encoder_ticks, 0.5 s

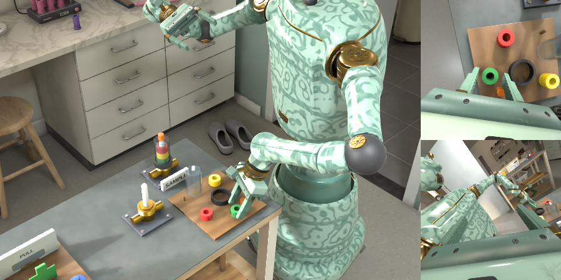R joints 47 44 -14 113 -70 97 -56, 387 -148 364, -33 94 -7, 87 28 -40, 110. L joints 93 64 -114 128 -156 71 56, 445 268 33, 38 -3 -92, -7 -100 1, 51. Torso joints 259. Camera 939 1281 1141, -30 -73 -61, -92 38 -1
2585,2549,1884,3336,1253,3153,1416,110,3103,2779,756,3501,274,2852,2680,51,259

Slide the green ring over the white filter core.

2585,2548,1884,3335,1253,3153,1416,110,3091,2774,757,3490,267,2843,2687,11,259
